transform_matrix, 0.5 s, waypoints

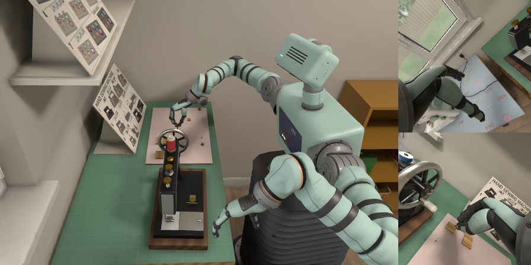R 471 -290 198, 8 18 -98, 99 -15 6, 2, tips 13 32 105, 20 46 105, 6 47 106. L 414 362 343, 0 0 -100, -100 0 0, 81, tips 13 10 103, 18 -89 104, 3 -90 105. Base. Camera 604 809 966, -16 -79 -59, -98 18 3
right matrix: 0.139 0.987 0.083 0.471 0.973 -0.152 0.176 -0.290 0.187 0.056 -0.981 0.198; gripper: 0.002; thumb: 0.013 0.032 0.105; index: 0.020 0.046 0.105; middle: 0.006 0.047 0.106
left matrix: 0.002 -1.000 -0.004 0.414 -1.000 -0.002 0.001 0.362 -0.001 0.004 -1.000 0.343; gripper: 0.081; thumb: 0.013 0.010 0.103; index: 0.018 -0.089 0.104; middle: 0.003 -0.090 0.105
base: 0.000 0.000 0.000

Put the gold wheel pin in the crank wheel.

right matrix: 0.108 0.991 0.081 0.489 0.972 -0.123 0.200 -0.229 0.208 0.057 -0.977 0.241; gripper: 0.001; thumb: 0.012 0.033 0.104; index: 0.020 0.047 0.105; middle: 0.006 0.046 0.105
left matrix: 0.001 -1.000 -0.004 0.414 -1.000 -0.001 -0.001 0.362 0.001 0.004 -1.000 0.343
